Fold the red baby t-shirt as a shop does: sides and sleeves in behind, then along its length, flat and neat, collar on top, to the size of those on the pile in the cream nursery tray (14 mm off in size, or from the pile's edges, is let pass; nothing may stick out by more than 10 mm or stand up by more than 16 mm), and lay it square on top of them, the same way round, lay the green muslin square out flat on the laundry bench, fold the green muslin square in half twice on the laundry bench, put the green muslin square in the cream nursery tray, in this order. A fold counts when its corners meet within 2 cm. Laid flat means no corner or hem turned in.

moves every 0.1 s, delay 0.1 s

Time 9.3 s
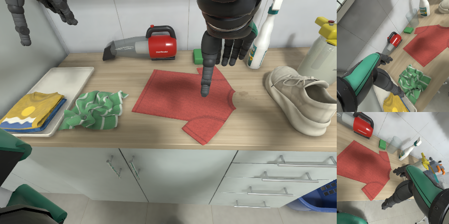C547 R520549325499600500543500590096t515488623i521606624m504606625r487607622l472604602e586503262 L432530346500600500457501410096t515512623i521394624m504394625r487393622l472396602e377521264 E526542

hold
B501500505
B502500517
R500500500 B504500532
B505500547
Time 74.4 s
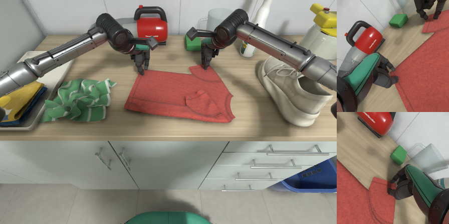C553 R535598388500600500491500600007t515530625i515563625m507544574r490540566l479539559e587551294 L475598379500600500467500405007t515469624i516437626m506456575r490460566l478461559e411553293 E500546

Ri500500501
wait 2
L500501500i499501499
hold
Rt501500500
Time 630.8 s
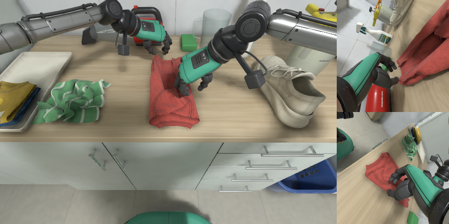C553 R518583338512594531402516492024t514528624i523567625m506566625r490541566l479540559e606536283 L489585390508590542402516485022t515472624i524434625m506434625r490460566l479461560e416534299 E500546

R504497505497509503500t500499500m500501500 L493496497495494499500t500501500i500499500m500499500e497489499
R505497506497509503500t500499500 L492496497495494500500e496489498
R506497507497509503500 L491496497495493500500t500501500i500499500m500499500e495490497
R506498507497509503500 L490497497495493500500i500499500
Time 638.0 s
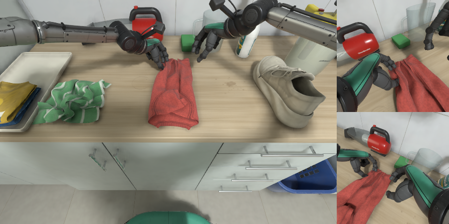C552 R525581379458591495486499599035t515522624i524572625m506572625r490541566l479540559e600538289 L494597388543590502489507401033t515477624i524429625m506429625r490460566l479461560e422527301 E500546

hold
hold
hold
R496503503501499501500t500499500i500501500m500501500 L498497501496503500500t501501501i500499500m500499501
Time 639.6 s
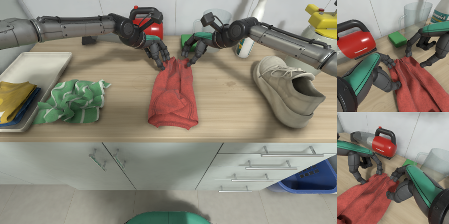C553 R517590386452587498479491597039t515520624i524574625m506574625r490541566l479540559e593546292 L494594386544589489485495401052t515487624i524420625m507420625r490460566l479461560e421529300 E500546

R498506500 L500501497t500502500i500498500m500499500
R498507500 L500501498501499500500t500505500i500495500m500495500e500495500
R499507500t500499500 L500502499t500502500i500499500m500498500e501495500
R499507500 L500504499502500500500t500503500i500497500m500497500
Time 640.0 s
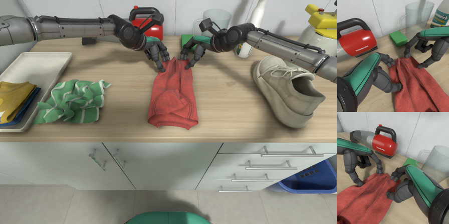C553 R516593386451587498479490597039t515520624i524574625m506574625r490541566l479540559e592548292 L494594384545589491488496401062t515492624i524415625m507415625r490460566l479461560e420527300 E500546

R499506500499500500500 L500505499504500500500t500502500
R499506500 L500506499505500499500
R499505500499500499500 L500506499504500499500
R500503500 L500505498m500499500
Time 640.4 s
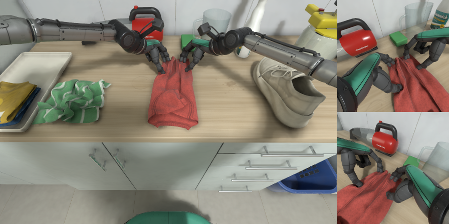C553 R516596386451587497479491597039t515519624i524574625m506574625r490541566l479540559e591549293 L494596384545589496488501401067t515494624i524412625m507412625r490460566l479461560e420526300 E500546

L499503499501499500500
Rm500501500 L497503499500498500500m499499500
L496502499500496500500t500501500
L494502499500495500500m498499501e496500499
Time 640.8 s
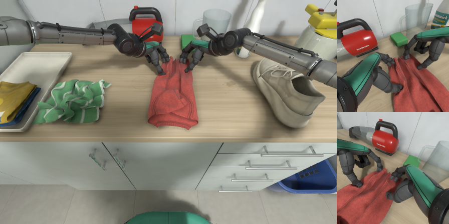C552 R516597386451587497479492597039t515519624i524574625m506574625r490541566l479540559e590549293 L494597384546589498490504401068t515494624i524412625m507412625r490460566l479461560e419525300 E500546

Re500496501 L494502499499495500500e495502498
L494502499499494500500t499501500e497500499
L494502500499494501500
Rt499499500 L494503499499494501500
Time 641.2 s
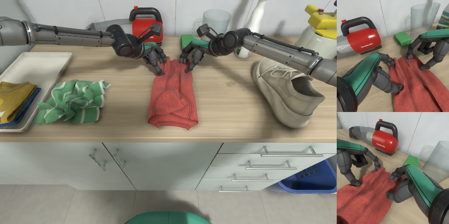C552 R516597386452587497479492597040t515519624i524574625m507575625r490541566l479540559e590548293 L492597384546589502497504400069t516495624i524412625m506411625r490460566l479461560e417524299 E500546

L494503499499494501500t498501500
L493503499499494500500
L493503499499495500500m499501500
L494502500500495501500
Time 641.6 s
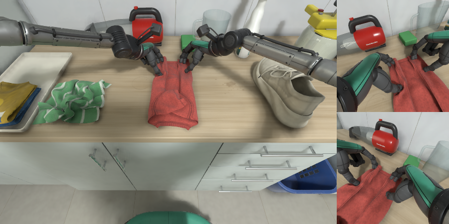C552 R516597386451587497479492597040t515519624i524574625m507575625r490541566l479540559e590548293 L490597384546589506506504400069t515496624i524412625m506411626r490460566l479461560e416524298 E500546

Rm499500500 L495502500500495501500
L496501499t498499500m501500500
L498501500
L499501501500499500500t497499500
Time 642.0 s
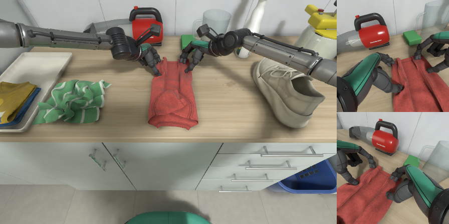C552 R516597386451587497479492597040t515519624i524574625m506575625r490541566l479540559e590548293 L488598384545589508512503401069t516496624i524412625m506411626r490460566l479461560e415524298 E500546

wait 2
Rm501500500 Lt496498500
hold
R500497500 L500497500
R500493500 L500494500
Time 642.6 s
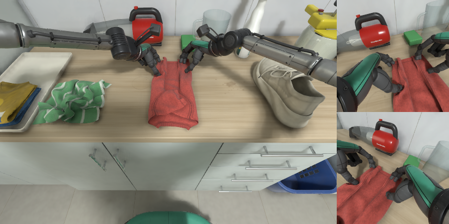C552 R516597386452587497479492597040t515519624i524574625m506575625r490541566l479540559e590548293 L487598384545589509513503401069t516496624i524412625m506411626r490460566l479461560e415524298 E500546

R500490500 L499491500e500491499
R500488500 L500489500t501500500e499491498
R500488500 L501488500e500493499
R499488500 L500489500t502500500
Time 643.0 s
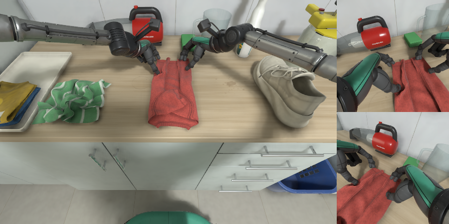C553 R516593386452587497479492598040t515519624i524574625m507575625r490541566l479540559e591546293 L487594384545589509513503401068t512494624i524412625m506411626r490460566l479461560e415521297 E500546

R500490499499501500500 L500491500501502501500t502500500m500501500
R501490499 L500494500502504502500t501498500i500503500m500503500
R504491499499501500500 L501496500504508505500i499501500m500501500
R506491498498501499500t500501500 L501497500506511507500t501492500i499504500m500504499r500500498l500500498
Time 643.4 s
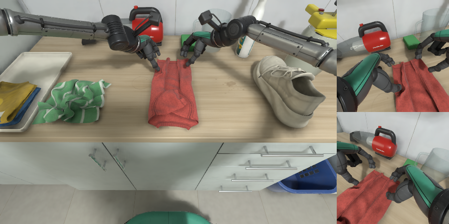C553 R516589386452587496480493598040t515519624i524574625m507575625r490541566l479540559e592545293 L487590384544590509510505401067t515494624i524412625m506412626r490460566l479461560e414519297 E500546

R507493497498501499500 L502498501505511507500t500496500i500504500m500504500r500500501l501500500
R507495496499501500500 L502499501504509506500t500496500i500503500m500503500r500500499
R507496497 L501499501504508505500r500500501l500500501
R506496497499501500500 L501499500504508504500t500498500i500501500m500501500
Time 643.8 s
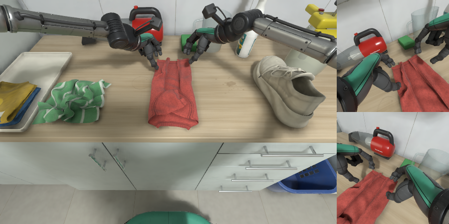C553 R519586385452588495482495598040t515519624i524574625m507575625r490541566l479540559e594543292 L488590384536593509494512401057t515489625i524417625m506417625r490460566l479461559e415518297 E500546

R507496497499501499500 L501499500504508504500t500491499i500505500m500505499r500500499l500500498
R508496497 L501499501504508505500t500497500m500505500r500500501l501500500
R509496496499501500500 L502498501504507505500i500501500m500501500r500500501l501500500
R509496496 L502498501504508505500t500494500i500504500m500504500r500500499l500500499e499503500
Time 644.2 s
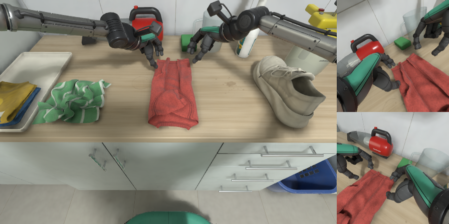C553 R522584383453588495483496598039t515520624i524574625m507575625r490541566l479540559e596542291 L488590385530595511481517403047t515483624i524420625m506420625r490460565l479461559e416517297 E500546

R509497496 L502499501504508505500t500501500i500501500m500501500r500499500l500500501
R508498496499500499500 L502499502504508504500t500494499i500504499m500504499r500500499l500500499
R509498496 L502499502504508504500t500501500i500502500m500502500r500500501l500500501
R509497496499501500500 L502499501505508505500t500497500m500501500
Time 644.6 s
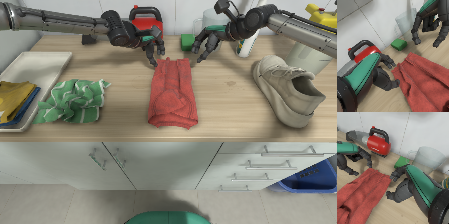C553 R526583382453588495484498599039t515520624i524574625m507575625r490541566l479540559e599541289 L489589385525596514468521408044t515482624i524423625m506423625r490460566l479461559e416518297 E500546

R509498496m500499500 L502499501505508505500t501492499i500504500m500503500r500500498l500500499e500504501
R509498496 L502499501504508505500t500497500i500504500m500504500r499500500l500500501e498509501
R508499496499500499500 L501500501504508505500i500504500
R508499497 L501499501504508505500t500499500m500501500r500500501l500500501
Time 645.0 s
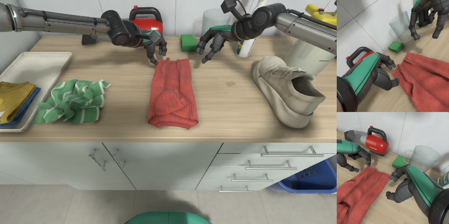C552 R530582380453588494485498599039t515520624i524574625m507574625r490541566l479540559e602541286 L489589386519597517455524414034t516475624i524427625m506426625r490460565l479461559e416520298 E500546

R508499497 L502499502504508505500t500500501m500501500
R508499497 L502499502504508505500t500499500i500501500
R507499497499501500500 L502499501504508504500t500493499i500504499m500504499r500500499l501500498
R506499497 L502499501504508504500t500496500i500505500m500504501r500500501l501500500
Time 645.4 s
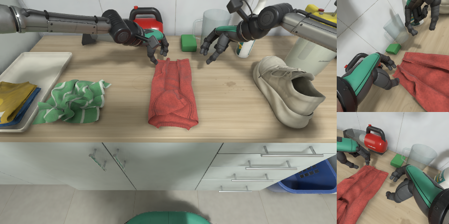C552 R534582379454588494485499599039t515520624i524574625m507574625r490541566l479540559e604541285 L490589387514597521443525422032t515476624i524429625m506428625r490460566l478461560e417521298 E500546

R503499498 L501500501504507505500
L501500500504507505500t499499501i500503501m500503501r500500501l500500501
L502499500504508504500t500499500i500501500m500501500
R500500500 L501499501504508505500t500492498i500504499m500504498r500500498l500500498
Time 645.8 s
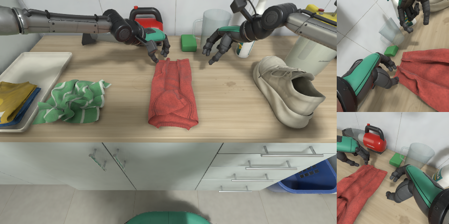C552 R535582378454588493486500599039t515520624i524574625m507574625r490541566l479540559e605541284 L490589388509596526433525430024t515472624i524434625m506432626r490460566l479461560e417522299 E500546

L501500501505510506500t500497500i500504500m500505500r500500499l500500499
L502500501507513508500t500498500i500502500m500502500
L502500500507514508500t500494498i499504499m500503499r500499498l500500499
L502500499506513508500t500498500i500504500m500503500r500500501l500500501
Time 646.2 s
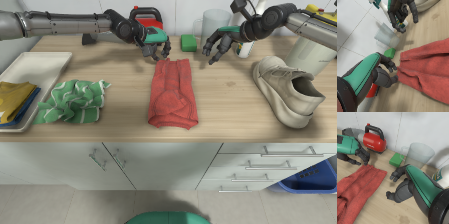C552 R535582378454588493486500599039t515520624i524574625m507574625r490541566l479540559e605541284 L491589389504595532420523444016t515468624i524437625m506437625r490460565l479461559e417526299 E500546

L500500500505509506500t500498501m500504501
L500501500503505503500i501502501m500503501
L500503500t500499500i500501500m500501500
L500505500t501491497i499505498m500505498r500499498l500500498
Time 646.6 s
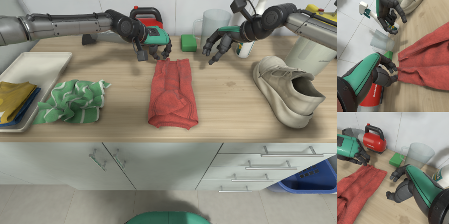C552 R535582378454588493486500599039t515520624i524574625m507574625r490541566l479540559e605541284 L491589389501592538412519457009t515465624i524441625m506440626r490460566l478461559e417529299 E500546

L500506499t500499500i500501500m500501500r500499500l501500500
L500506499r500500501
L500506499501500498500t499504502m500499501r500500501l500500501
L499507500502500496500i500499500
